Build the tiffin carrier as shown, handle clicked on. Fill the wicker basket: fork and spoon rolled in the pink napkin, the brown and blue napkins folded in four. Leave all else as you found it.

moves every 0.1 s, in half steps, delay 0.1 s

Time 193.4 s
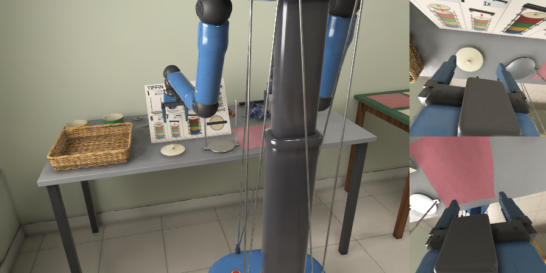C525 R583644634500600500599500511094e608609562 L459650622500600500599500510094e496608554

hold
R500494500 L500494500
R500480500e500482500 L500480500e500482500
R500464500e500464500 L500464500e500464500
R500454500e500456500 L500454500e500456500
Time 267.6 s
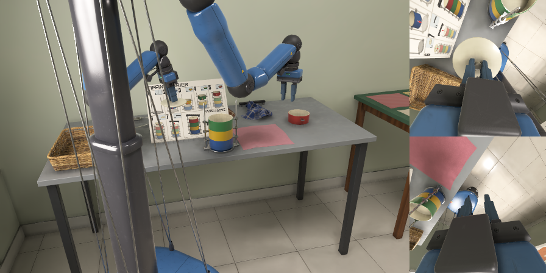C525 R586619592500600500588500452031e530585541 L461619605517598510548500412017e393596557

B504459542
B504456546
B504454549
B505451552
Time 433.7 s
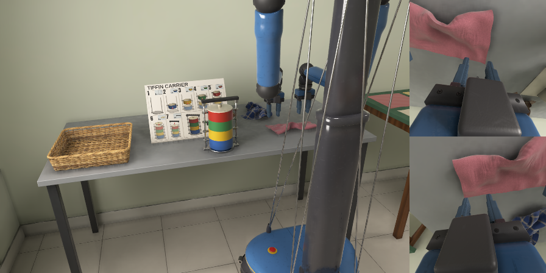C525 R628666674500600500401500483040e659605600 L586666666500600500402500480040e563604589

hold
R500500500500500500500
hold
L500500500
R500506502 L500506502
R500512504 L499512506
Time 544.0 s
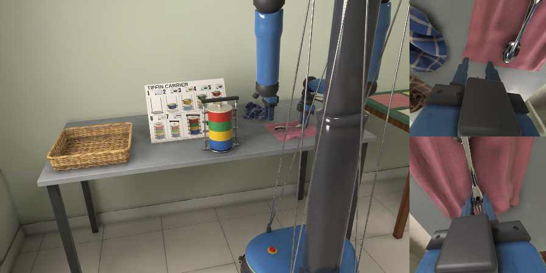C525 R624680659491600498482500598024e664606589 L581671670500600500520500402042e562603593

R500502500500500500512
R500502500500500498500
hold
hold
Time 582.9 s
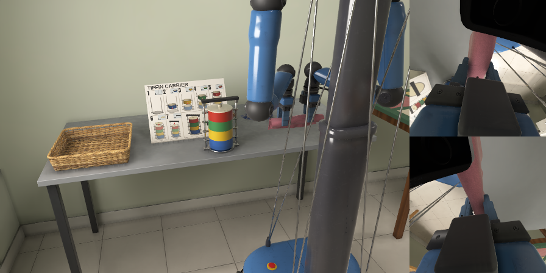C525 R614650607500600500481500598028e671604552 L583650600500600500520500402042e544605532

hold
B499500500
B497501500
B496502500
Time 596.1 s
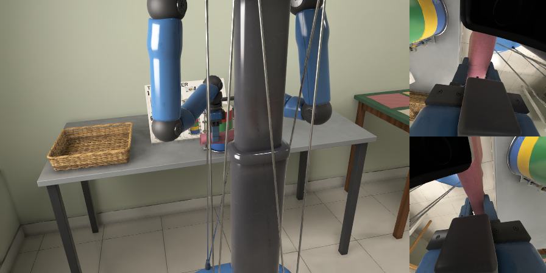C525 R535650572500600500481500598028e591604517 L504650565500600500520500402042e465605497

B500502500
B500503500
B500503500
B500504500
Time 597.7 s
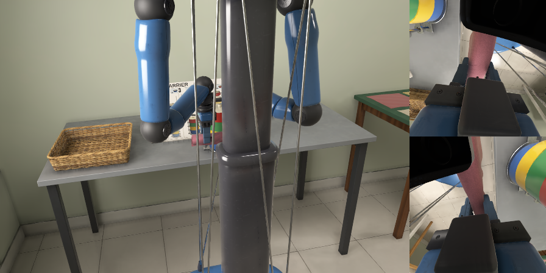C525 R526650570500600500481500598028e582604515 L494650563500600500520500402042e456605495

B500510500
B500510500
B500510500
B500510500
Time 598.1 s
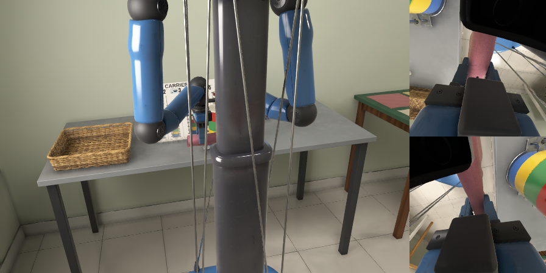C525 R521650569500600500481500598028e578604514 L490650562500600500520500402042e452605494

B500511500
B500511500
B500511500
B500511500
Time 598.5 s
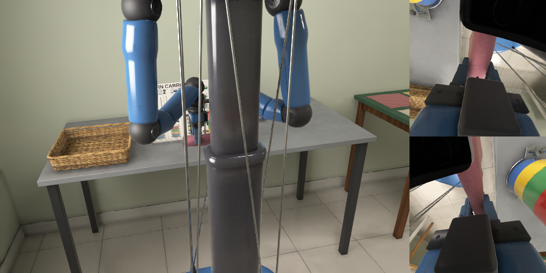C525 R517650568500600500481500598028e573604513 L485650562500600500520500402042e447605493

B500511500
B500511500
B500510500
B500510499
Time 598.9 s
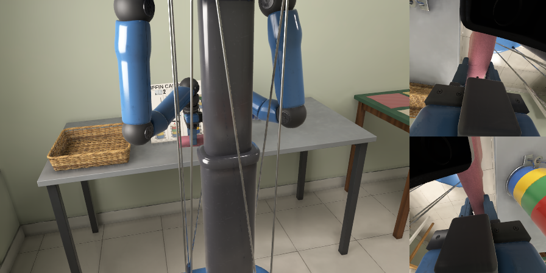C525 R512650567500600500481500598028e569604512 L480650561500600500520500402042e442605492

B500510500
B500510500
B500510500
B500509500
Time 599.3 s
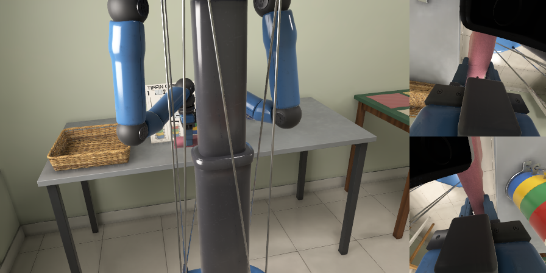C525 R508650566500600500481500598028e564604511 L476650560500600500520500402042e438605491

B500509500
B500508500
B500508500
B500508500
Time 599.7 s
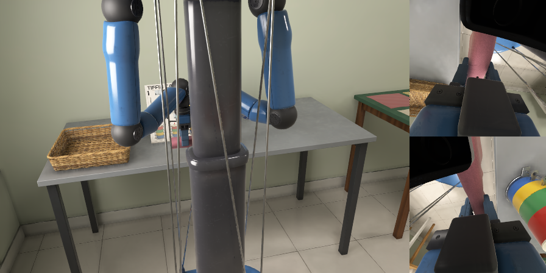C525 R504650566500600500481500598028e560604510 L472650559500600500520500402042e434605490

B500507500
B500506500
B500506500
B500506500
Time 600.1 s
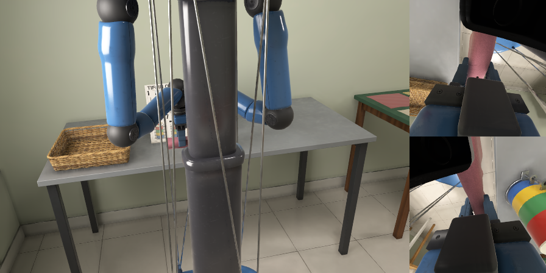C525 R501650565500600500481500598028e557604510 L469650558500600500520500402042e431605490

B500505500
B500504500
B500503500
B500502500
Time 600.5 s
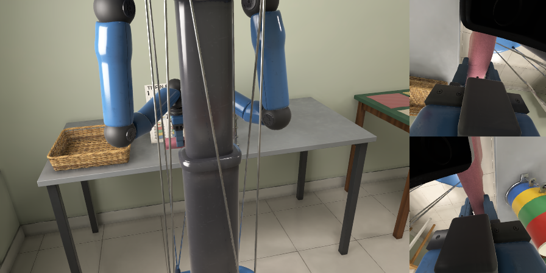C525 R499650565500600500481500598028e555604509 L467650558500600500520500402042e429605489

B500502500
hold
hold
hold
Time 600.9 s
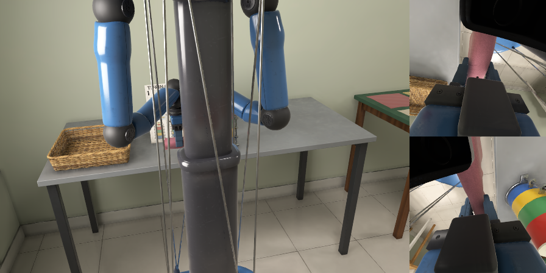C525 R498650564500600500481500598028e554604509 L467650558500600500520500402042e428605489

B500501500
B500502500
B500503500
B500503500
B500504500
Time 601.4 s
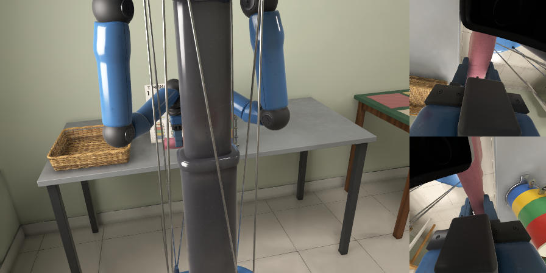C525 R498650564500600500481500598028e554604509 L466650558500600500520500402042e427605489

B500505500
B500506500
B500506500
B500507500
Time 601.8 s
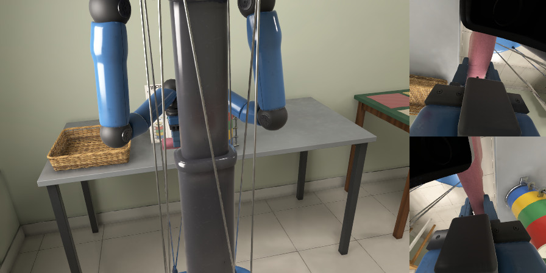C525 R496650564500600500481500598028e552604509 L464650557500600500520500402042e425605489

B500508500
B500508500
B500508500
B500509500
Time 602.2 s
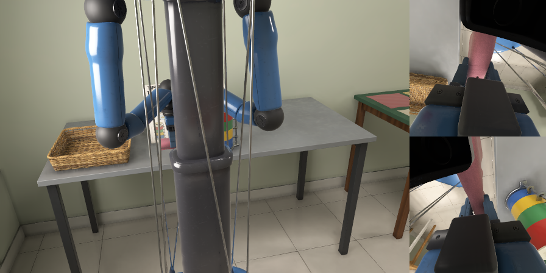C525 R492650563500600500481500598028e548604508 L461650557500600500520500402042e422605488

B500510500
B500510500
B500510500
B500510500
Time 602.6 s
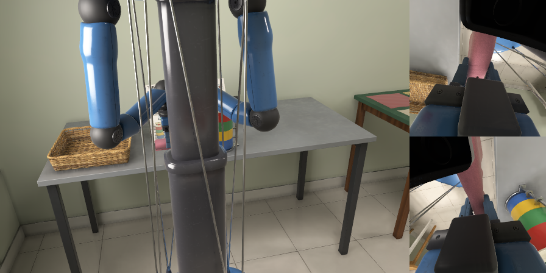C525 R489650563500600500481500598028e544604507 L457650556500600500520500402042e418605487

B500511500
B500511500
B500511500
B500510500
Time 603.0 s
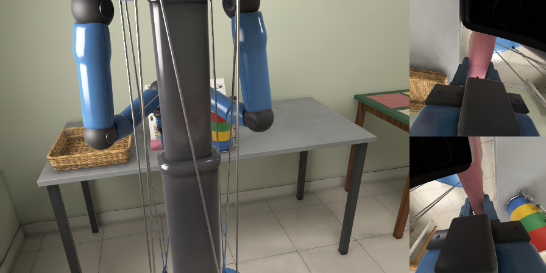C525 R484650561500600500481500598028e540604506 L452650555500600500520500402042e414605486

B500511500
B500511500
B500510500
B500510500
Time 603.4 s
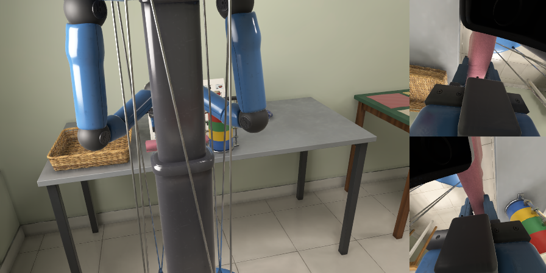C525 R479650561500600500481500598028e535604505 L448650554500600500520500402042e409605485

B500510500
B500510500
B500509500
B500508500
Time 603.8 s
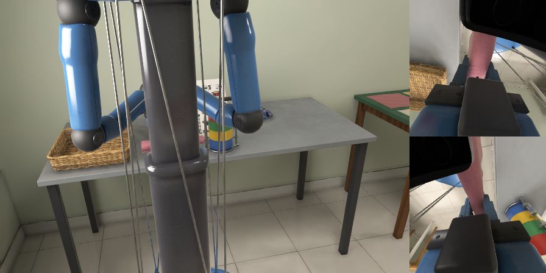C525 R475650560500600500481500598028e531604504 L444650553500600500520500402042e405605484

B500508500
B500507500
B500507500
B500506500
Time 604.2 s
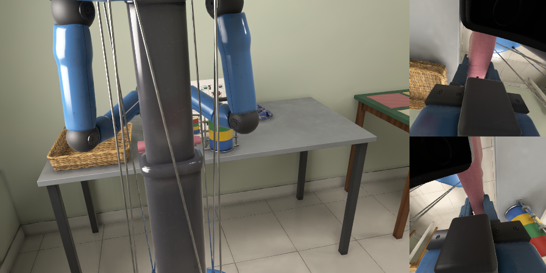C525 R472650559500600500481500598028e527604504 L440650552500600500520500402042e401605484

B500506500
B500505500
B500504500
B500503500
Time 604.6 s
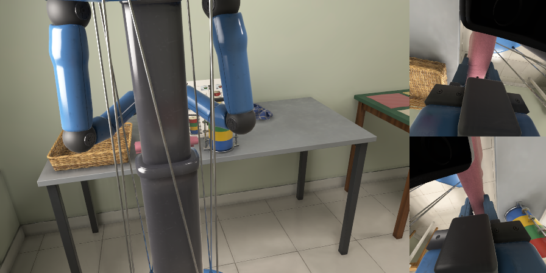C525 R469650558500600500481500598028e525604503 L437650552500600500520500402042e399605483

hold
B500501500
hold
B501501500
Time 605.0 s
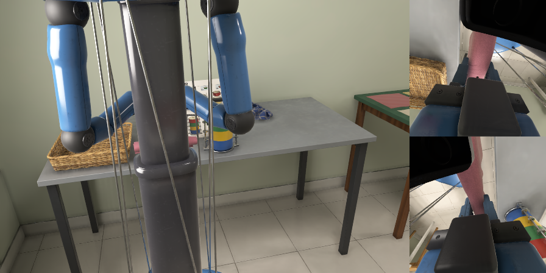C525 R468650558500600500481500598028e524604503 L436650552500600500520500402042e398605483

B502501500
B503502500
B504503500
B506504500
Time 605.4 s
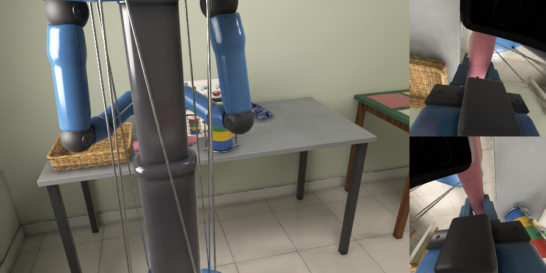C525 R467650559500600500481500598028e524604503 L436650552500600500520501402042e397605483

B507504500
B507504500
B507505500
B508505500
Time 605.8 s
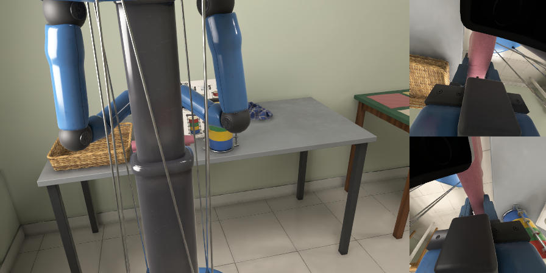C525 R465650561500600500481500598028e521604506 L434650555500600500520500402042e395605486

B509505500
B509505500
B508506500
B508505500
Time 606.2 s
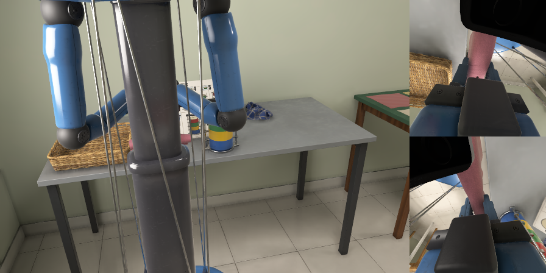C525 R462650565500600500481500598028e518604509 L430650558500600500520500402042e392605489

B507504500
B506504500
B505503500
B504502500
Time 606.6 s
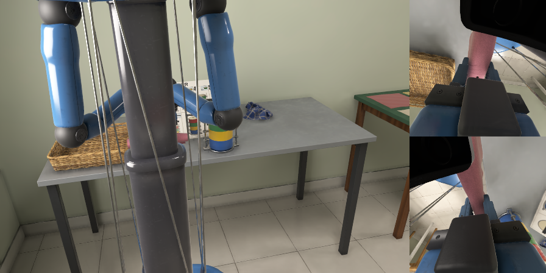C525 R459650567500600500481500598028e516604512 L428650561500600500520500402042e389605492

B502501500
hold
B501501500
B502502500
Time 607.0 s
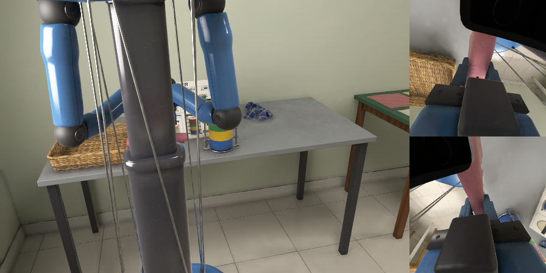C525 R459650568500600500481500598028e515604513 L427650561500600500520500402042e389605493

B503502500
B504503500
B506503500
B507504500
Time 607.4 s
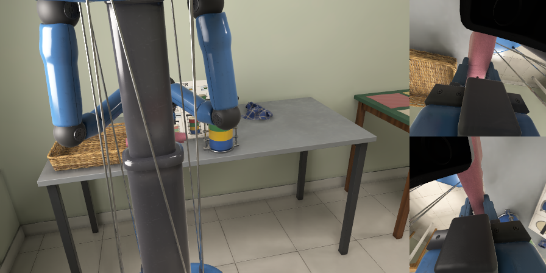C525 R458650569500600500481500598028e514604514 L426650562500600500520501402042e387605494

B508505500
B508505500
B508505500
B508505500
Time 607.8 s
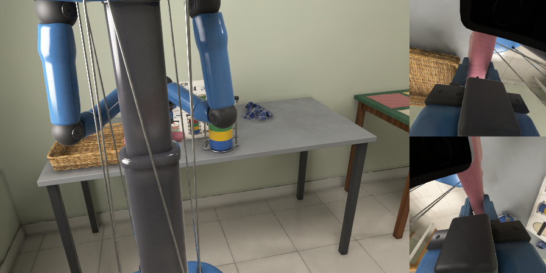C525 R455650572500600500481500598028e511604516 L423650566500600500520500402042e385605496

B508506500
B508505500
B508505500
B507504500
